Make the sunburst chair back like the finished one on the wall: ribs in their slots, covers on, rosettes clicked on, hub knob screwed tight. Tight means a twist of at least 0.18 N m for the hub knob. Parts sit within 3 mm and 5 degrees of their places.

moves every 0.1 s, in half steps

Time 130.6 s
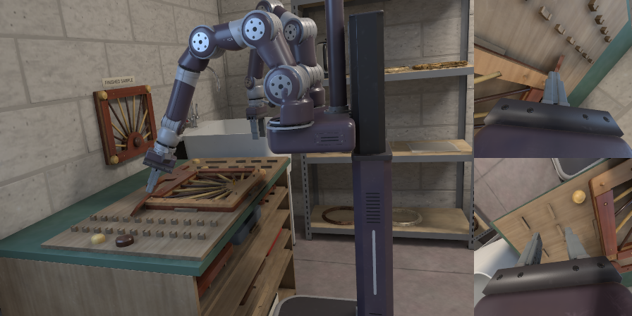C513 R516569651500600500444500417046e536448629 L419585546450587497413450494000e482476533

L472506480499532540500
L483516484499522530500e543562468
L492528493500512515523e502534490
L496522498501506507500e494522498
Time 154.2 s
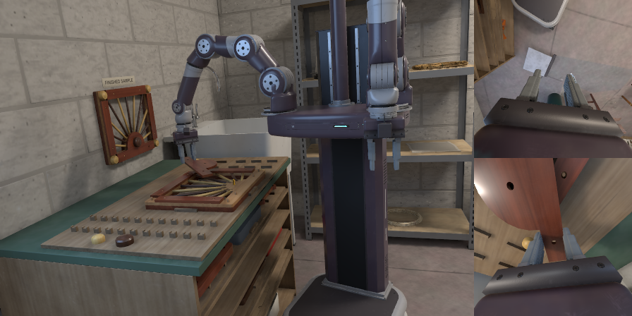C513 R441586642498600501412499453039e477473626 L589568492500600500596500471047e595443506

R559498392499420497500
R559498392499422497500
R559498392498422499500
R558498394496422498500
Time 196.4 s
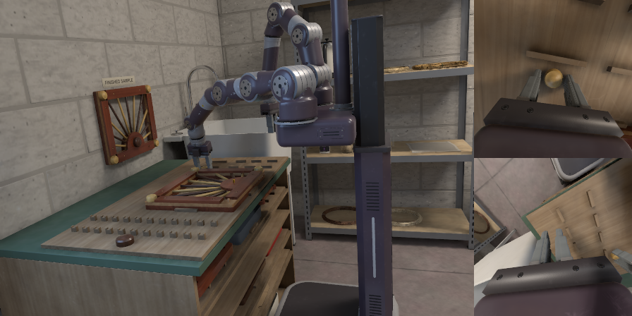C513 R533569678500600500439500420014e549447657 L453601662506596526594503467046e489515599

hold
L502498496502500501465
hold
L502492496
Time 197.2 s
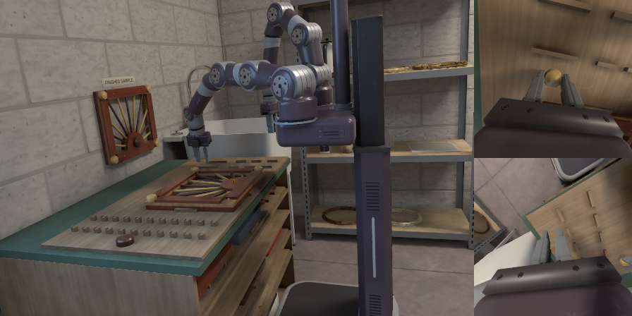C513 R533569678500600500439500420014e549447657 L454589658504596527595504469035e489500598

L524458404498490499500
L529484382499488497500
L529498376499486497500
L530500374498486499500
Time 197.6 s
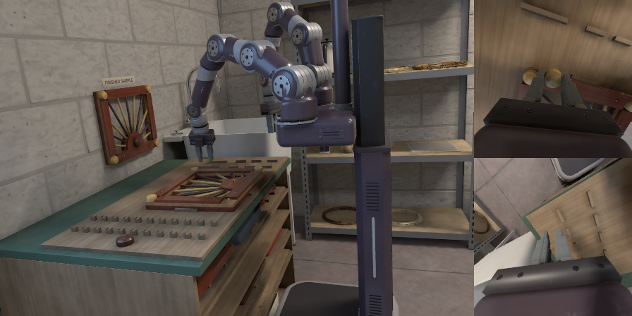C513 R533569678500600500439500420014e549447657 L460585633502596528598504479035e490477588

L530500374498486499500
L530500374498486499500
L530500374498486499500
Re501500498 L531500372498486499500e491466442
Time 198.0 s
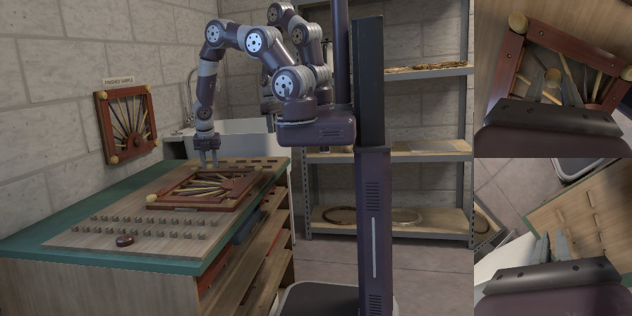C513 R533569678500600500439500421014e549447657 L466585607499596529599504489035e491467575

L531500372498486499500
L531502372496486498500
L532502375498486499500
L531502377498486499500
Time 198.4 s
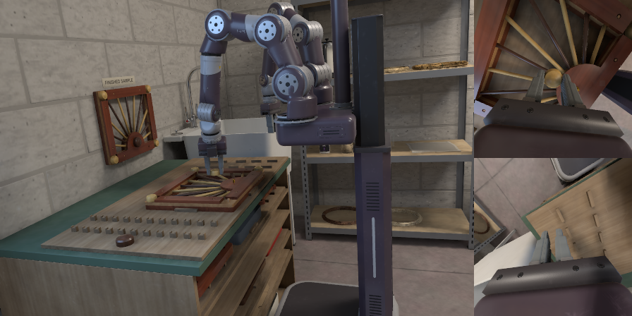C513 R533569678500600500439500420014e549447657 L473584580496596528600504500035e493463558

L532502375498486499500
L529500376498486499500
L528500378498486499500
L528500384496486498500
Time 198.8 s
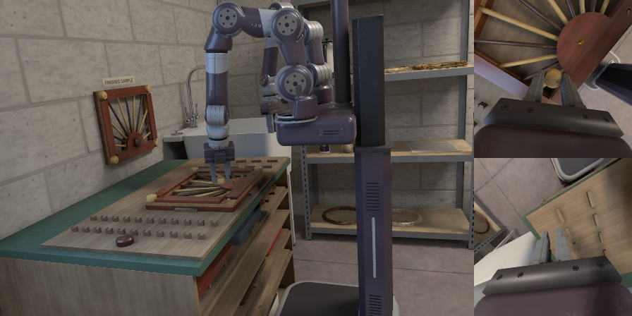C513 R532569678500600500439500420014e549447657 L479584553493596528599504511035e498462539

L527502397496488498500
L523502412498490499500
L519502428498492499500
L512506444498494499500
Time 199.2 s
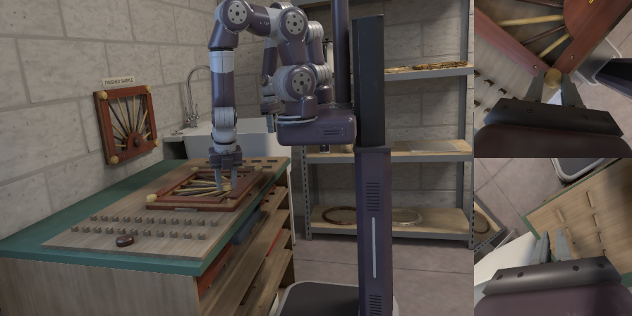C513 R533569678500600500439500420014e549447657 L483585536492596527598504518035e501461525

L507512468498496499500
L503514486
L502508496
hold
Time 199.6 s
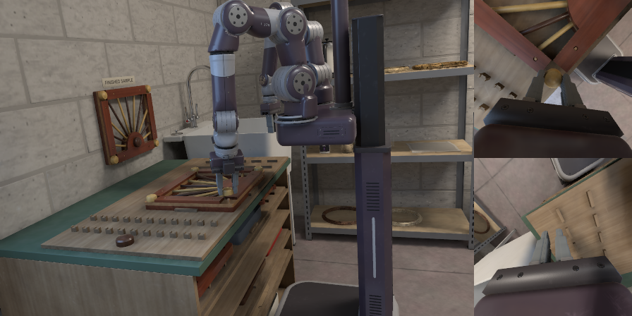C513 R532569678500600500439500420014e549447657 L484587533492596526598503519035e500463522

hold
hold
hold
L501512503
L500524504
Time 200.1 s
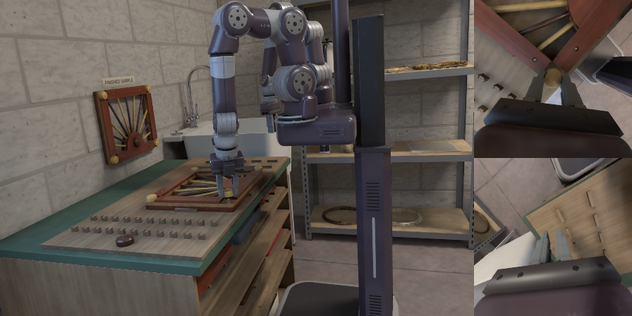C513 R533569678500600500439500420014e549447657 L484589533492596526598503519035e500465522

L501526503
L502520501
L502510501
hold
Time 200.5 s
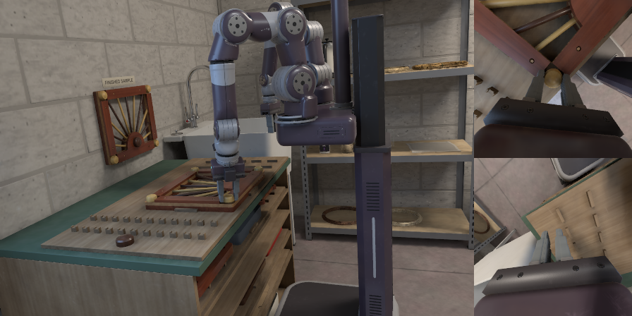C513 R533569678500600500439500420014e549447657 L484593534492596526598503519035e500469522

hold
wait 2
L501500498500500500510
L501500498500500500508
L498500499
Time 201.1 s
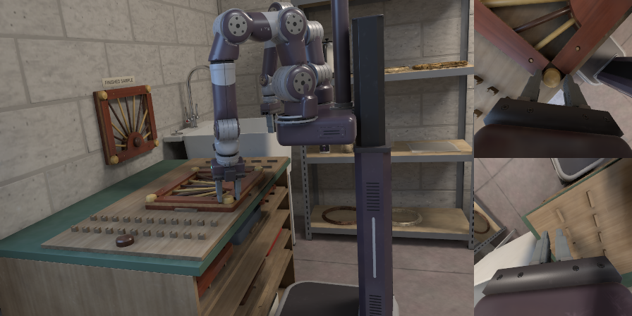C513 R533569678500600500439500420014e549447657 L484593533492596526598503519043e500469522

hold
L500488500494500498500
L500472500486498497500
L502472501475498492500
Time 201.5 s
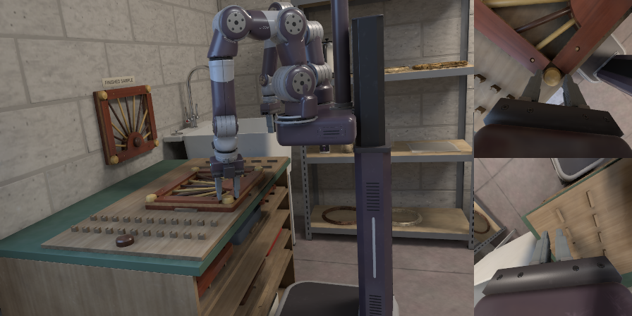C513 R532569677500600500439500420014e549447657 L484590533493597521598503520043e500466525

L503486499461500489500
L503498499465500490471
L500500500483500495500
hold
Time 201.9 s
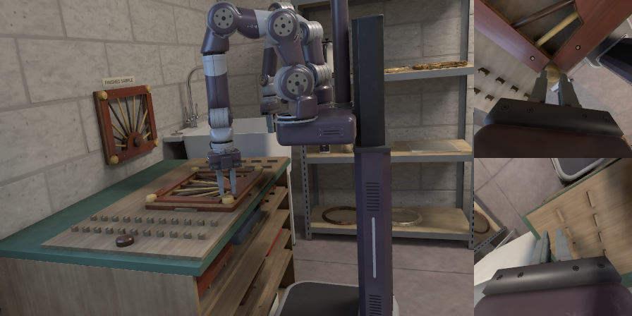C513 R532569678500600500439500420014e549447657 L484589533499600499598501519014e494462534

hold
L503506499
L502516501
L500524500
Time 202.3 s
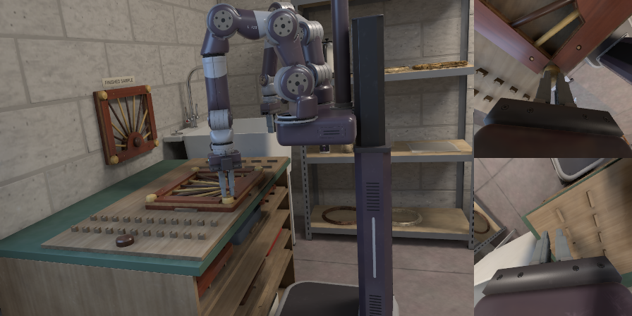C513 R533569678500600500439500420014e549447657 L484590533499600499598501519013e494464534

L503526499
L501530498
L501530498502500496500
L494502498500500500500
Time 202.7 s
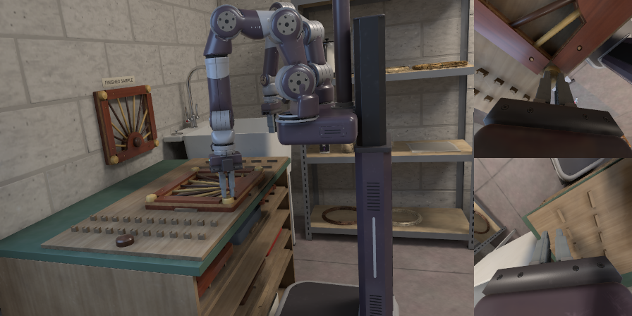C513 R533569678500600500439500421014e549447657 L484591533498600499598502519014e495465534

hold
hold
hold
hold
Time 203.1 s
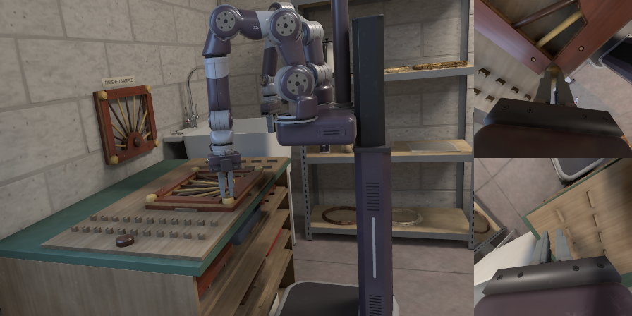C513 R533569678500600500439500420014e549447657 L483590533498600499598503519014e495464535

L501502498
L501500498
L501498498
L496488494503500499500
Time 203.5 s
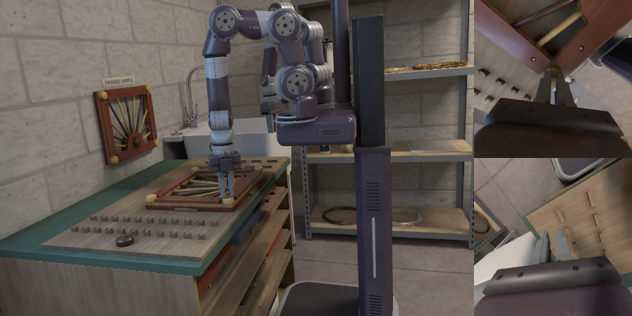C513 R533569678500600500439500420014e549447657 L483590533498600499598502519014e495464534

L485468490504500500500
L463466479511500500500
L440482467518500499500
Re501500498 L423496456520502499540e435502432
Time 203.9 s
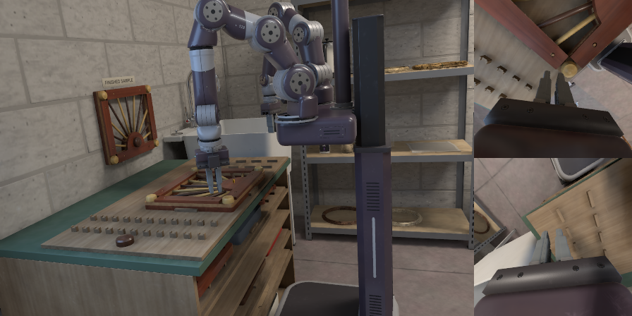C513 R533569678500600500439500421014e549447657 L473585528499600509598499519014e486458526

L415502448513504499540
L409500441507508499540
L409500437498512499512
L402498432491514501500
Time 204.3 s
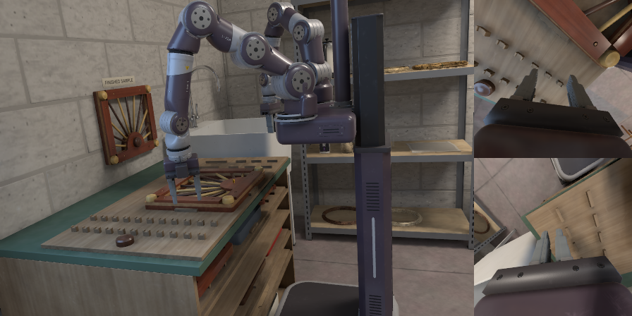C513 R532569677500600500439500420014e549447656 L453585514501599513599497512059e478463516

L399498431490514503500
L397498430490514503500
L398498433490516503500
L398498433490516504500
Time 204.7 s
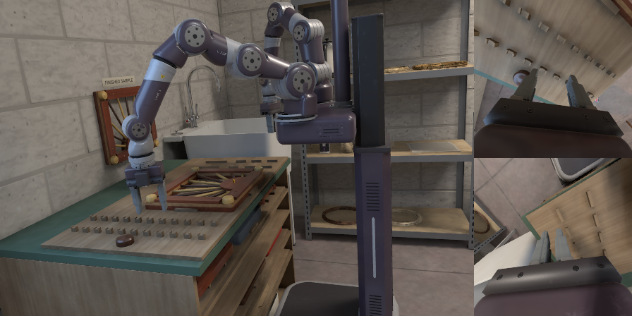C513 R532569677500600500439500420014e549447656 L430585499502600506600498500059e473473512

L405504437490514504500
L418512447492512503500
L444524467495508502500
L476532486497504503500
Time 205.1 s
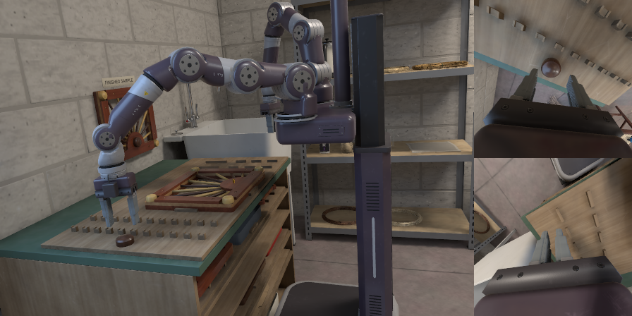C513 R532569677500600500439500420014e549447656 L415590489502600501600498493059e467490509

L493526497
hold
hold
hold
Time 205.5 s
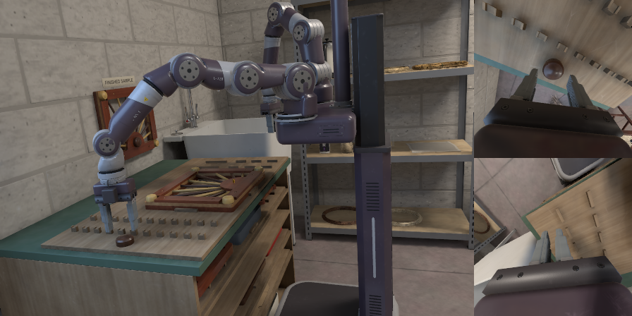C513 R532569677500600500439500420014e549447656 L415592488501600500600499493059e467494509

L501498503
hold
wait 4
L504496502
hold
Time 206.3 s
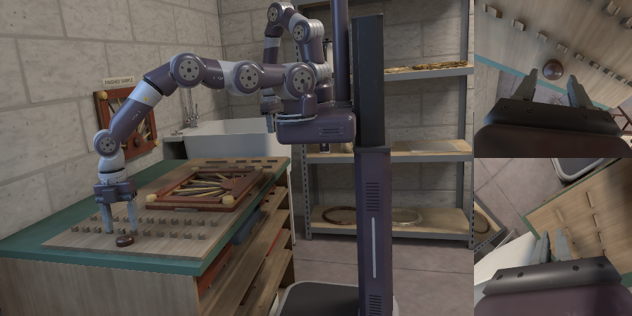C513 R532569677500600500439500420014e549447656 L415592489501600500600499493059e467493509

hold
L501516503
L501534503
L502540501
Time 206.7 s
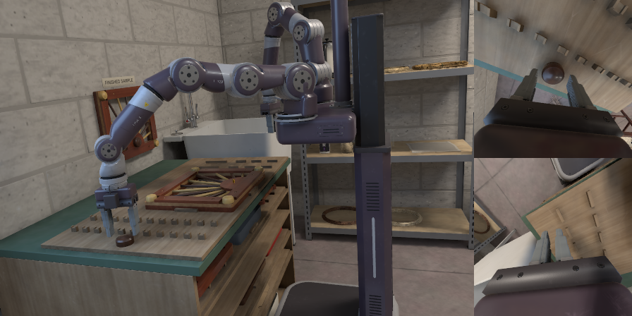C513 R532569677500600500439500420014e549447656 L415597489501600500600499493059e466497509

L503534499
L504520500
L504504502499502502460
L504498502499502502460
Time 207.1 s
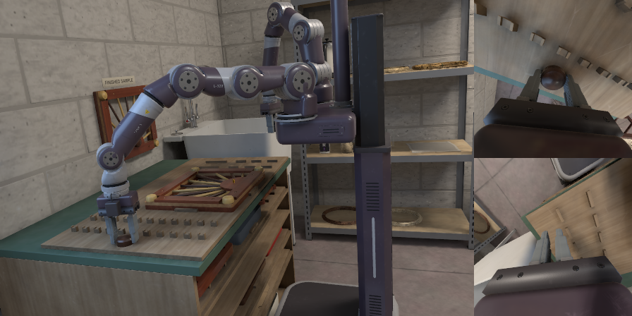C513 R532569677500600500439500420014e549447656 L415601489500600500600500492046e466500509

L502498501500500500460
L500498500500500500490
L500492500500500500490
L502468501500500500490
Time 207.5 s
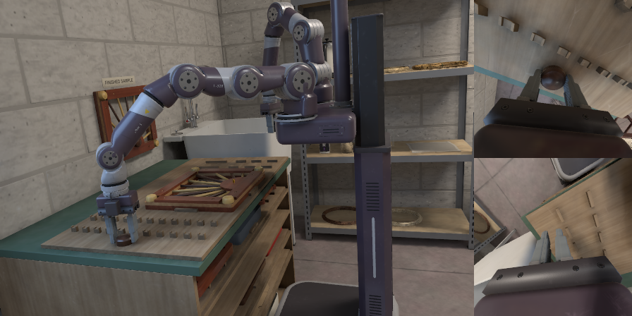C513 R532569677500600500439500420014e549447656 L415600489501600500600499492046e466500509

L505442504
L521428522500496500500
L540428544500492500500
L559454567501488498500
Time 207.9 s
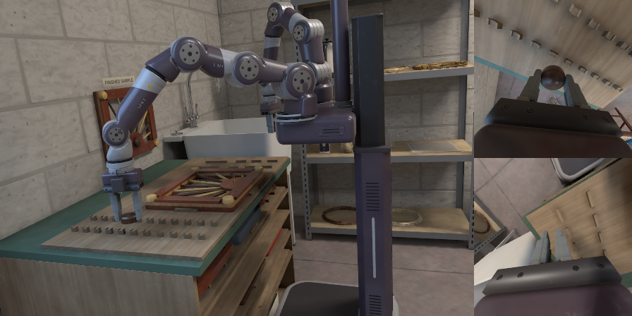C513 R532569677500600500439500420014e549447656 L420586495499600500600501496046e468484512

L573482586501486498500
L579498593501484498500
L581500593501484498500
L580498591503484499500
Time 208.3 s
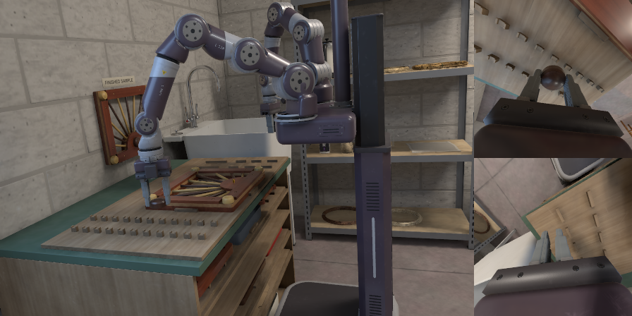C513 R532569677500600500439500420014e549447656 L437585516500600499600500508046e472469522

L581498593503484499500
L579498593501484498500
L581500593501484498500
L581500593503484499500
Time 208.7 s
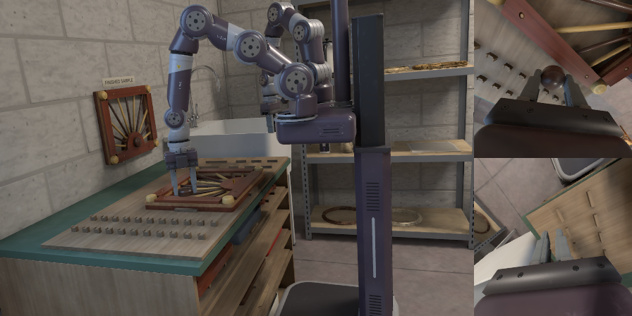C513 R532569678500600500439500420014e549447656 L454585536500600499598500521046e476462535

L581498593503484499500
L582498592501484498500
L582500592500484500500
L576500589502486501500
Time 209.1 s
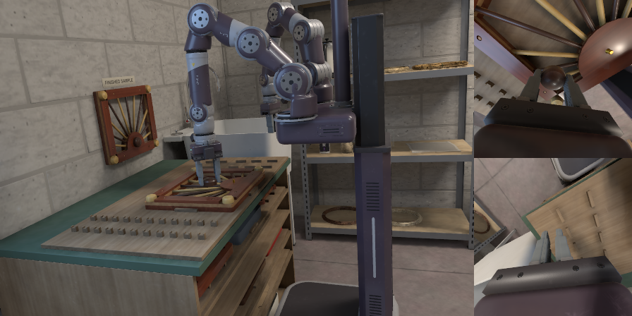C513 R532569678500600500439500420014e549447656 L471585556499600500595501532046e480459551

L572498583501486498500e539498579
Re497500503 L563498573501486498500e543498569
L553496565500490500500e542496560
L541496553500492500500e534496548
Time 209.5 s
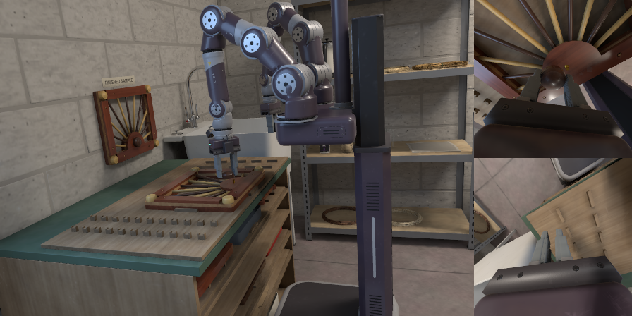C513 R533569678500600500439500420014e549447657 L484585571499600499591501541046e489458567

L532498539501492498500e527500535
L522500526e517502522
L512502513e508504512
L506502507e504504506
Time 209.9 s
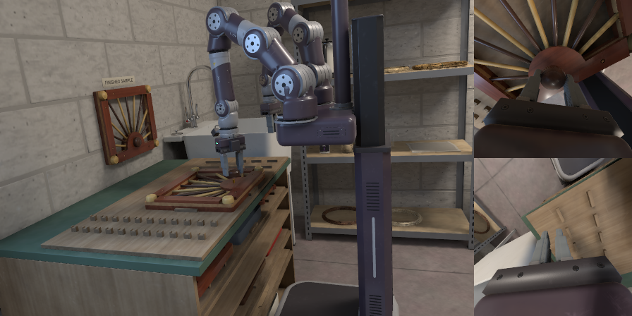C513 R532569678500600500439500420014e549447656 L488586577500600500590500543046e493458573

L502500501e501502503
Le500500500
hold
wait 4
L502500496500498500500
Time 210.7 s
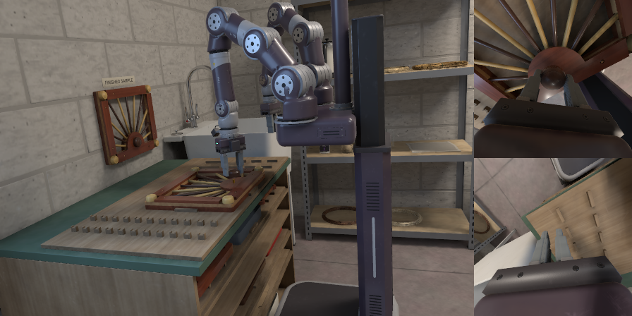C513 R532569678500600500439500420014e549447656 L488586577500600500590500543046e493459573

hold
hold
hold
L499510497
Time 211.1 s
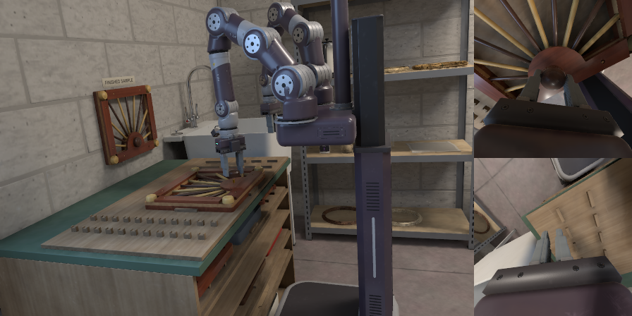C513 R533569678500600500439500420014e549448656 L488586577500600500590500544046e493459573

L498522495
L500526496
L502522496
L501514498
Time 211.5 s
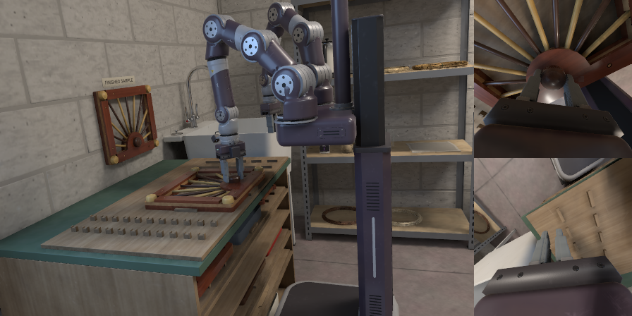C513 R533569678500600500439500421014e549447656 L488591576500600500590500544046e490464575

hold
hold
hold
L501502498502514501500
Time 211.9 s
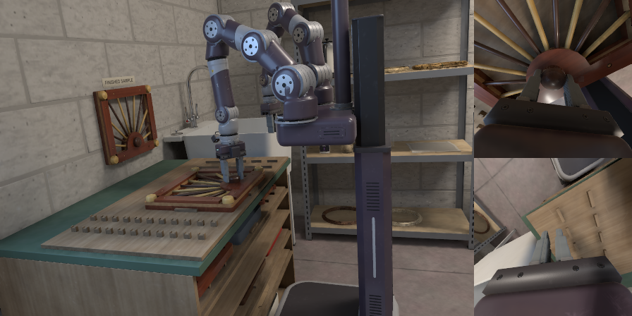C513 R533569678500600500439500420014e549448656 L488591576500600500591500542046e490464575

L501502498502534501500
L501502498500566500500
L501500498499594502500
L501500498499604502500
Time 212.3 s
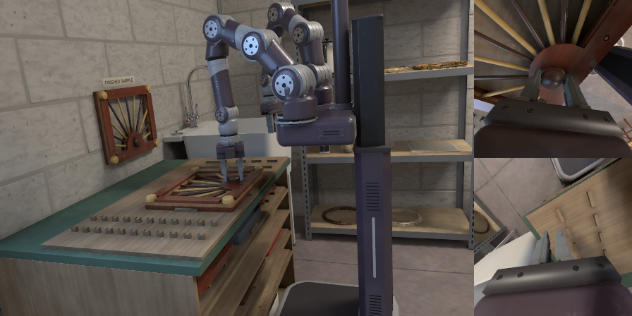C513 R532569678500600500439500420014e549448656 L488591576500600500599500487046e490464575

L501500498499608502500
L503500499499608502500
L503500499499608502500
L503500499499606502500
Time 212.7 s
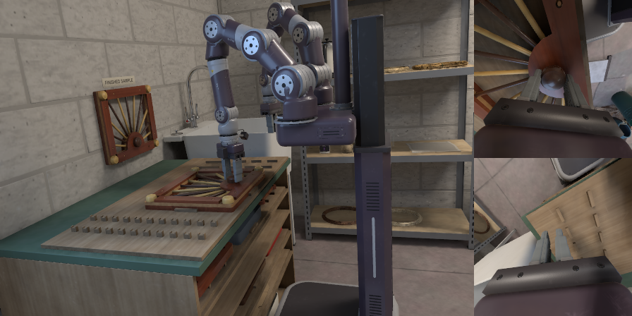C513 R532569678500600500439500420014e549447656 L487591576500600500558500419046e490464575

L503500497499608502500
L503500497500608500500
L503500497500608500500
L503500497500608500500
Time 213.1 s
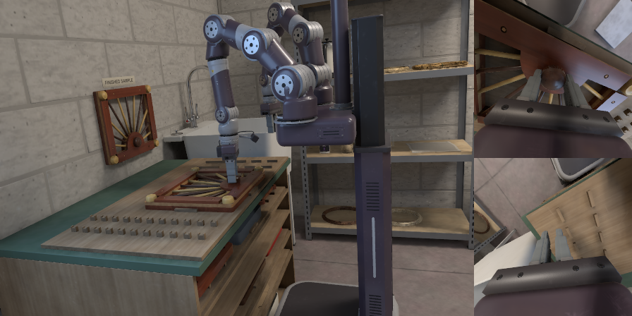C513 R533569678500600500439500421014e549447656 L487591577499600500479500402046e490464575

L503500497500606500500
L504500495498608499500
L504500495497608501500
L504500495497606501500
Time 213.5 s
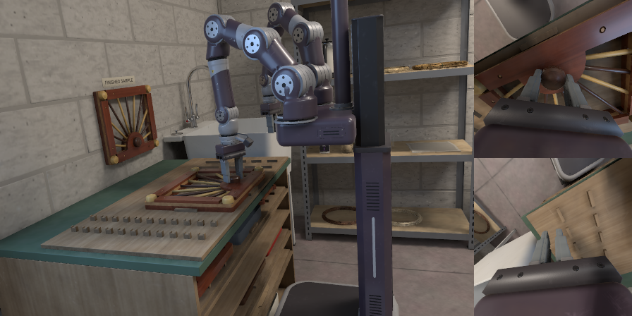C513 R533569678500600500439500420014e549447656 L488591577500600501414500449045e490464574

L502500494497606501500
L502500494499608502500
L502500494499606502500
L502500494499608502500
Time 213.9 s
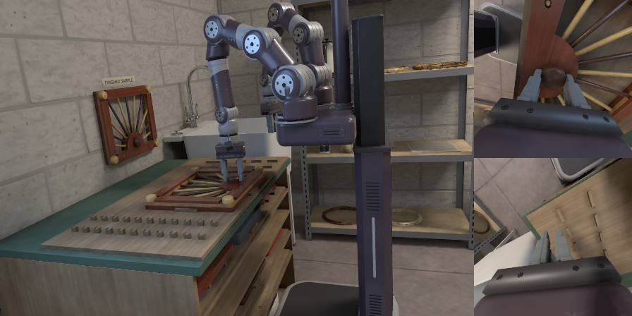C513 R533569678500600500439500420014e549447656 L488591577500600501404500529045e490464574

L502500494499608502500
L502500496499606502500e498500504
L502498496499608502500
L502498496499608502500
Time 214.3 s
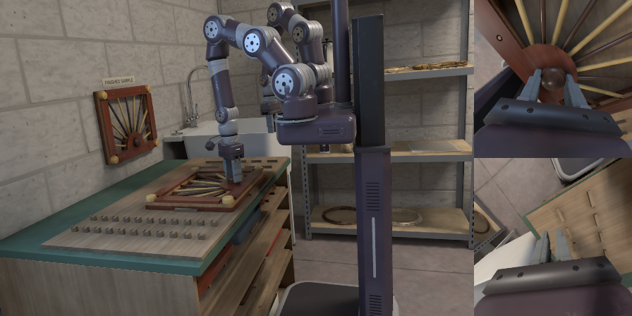C513 R532569678500600500439500420014e549447657 L488591577500600500456500590045e490464575

L502498496499606502500
Re501500498 L502498496499606502500e496500505
L502498496499600502500
L502498496500560500500
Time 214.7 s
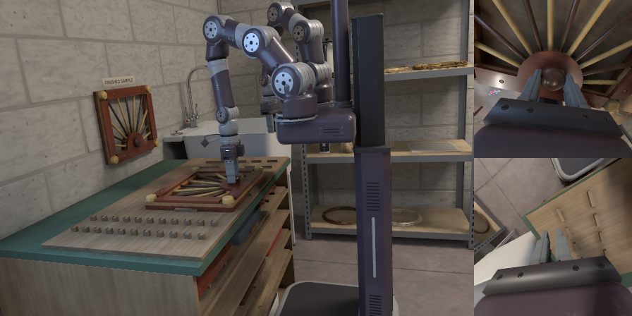C513 R532569678500600500439500420014e549447657 L488591576500600500529500596045e490464575

L502498496500522500500
hold
hold
L502498496500498500513
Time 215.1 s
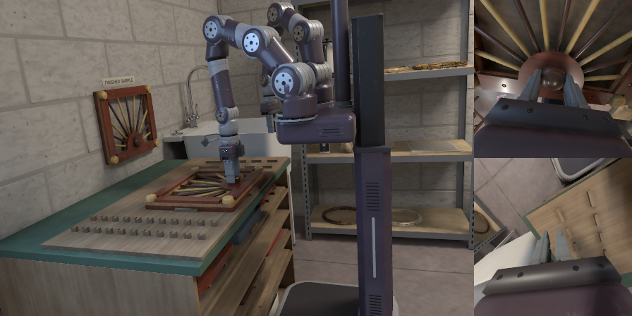C513 R533569678500600500439500420014e549447657 L488591576500600501533500594045e490464575

hold
hold
hold
L500500500500498500500
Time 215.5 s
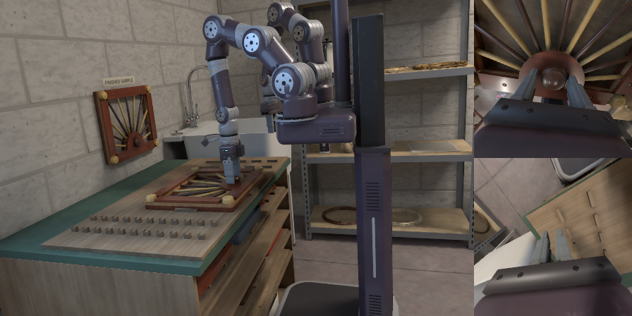C513 R532569678500600500439500420014e549447657 L488591576500600500532500595058e490464575

L500502500500486500500
L501502498500468500500
L502500496500436500500
L503498499500408500500
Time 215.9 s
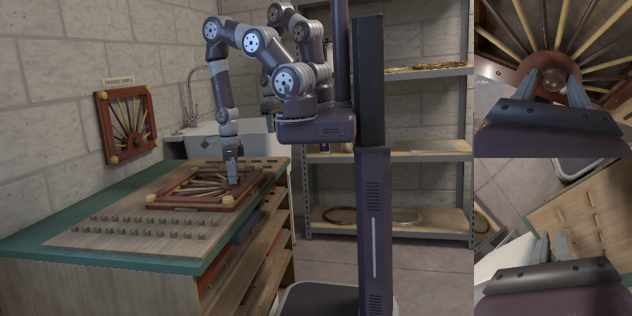C513 R532569678500600500439500420014e549447657 L488592576500600500496500600058e489465575

L503498499500396500500
L501500498500394500500
L501500498502392501500
L501498498502394501500
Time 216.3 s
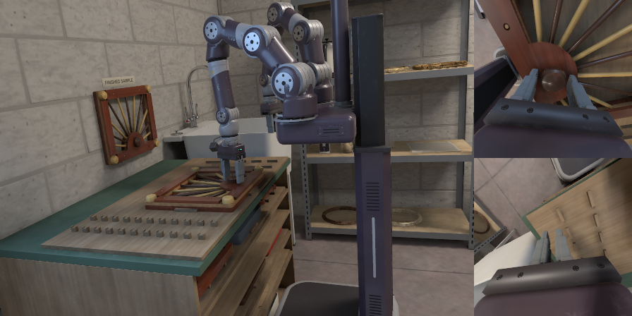C513 R532569678500600500439500420014e549447657 L488592576499600500424499565058e490465575

L501498498501394498500
L503498499501392498500
L501498498500392500500
L501500498500394500500
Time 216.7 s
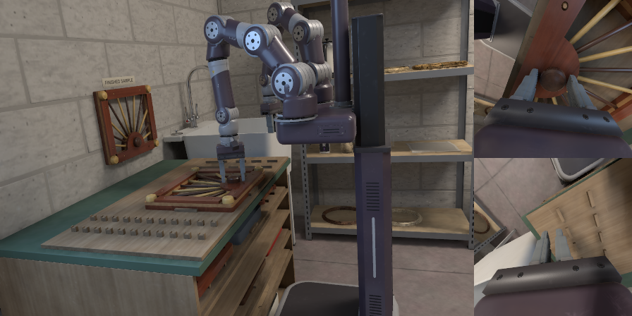C513 R532569678500600500439500420014e549447657 L488592576500600500401500488058e490464575

L501500498502394501500
L501498498502394501500
L503498499503394499500
L503498499501394498500
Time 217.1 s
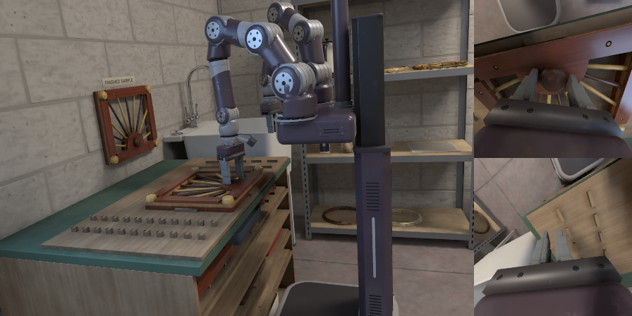C513 R533569678500600500439500420014e549447657 L488592576500600500442500419058e491465574

L501498498500394500500
L501498498502394501500
L501500498503394499500
L501498498501394498500
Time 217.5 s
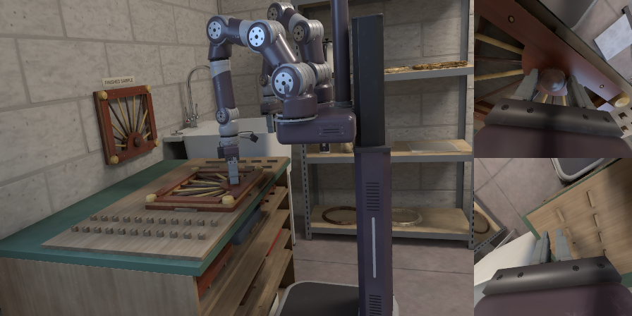C513 R533569678500600500439500420014e549447657 L488592576500600500520500402058e493465573

L501498498500392500500
L501498498502392501500
L503498499502394501500
L503498499503396499500
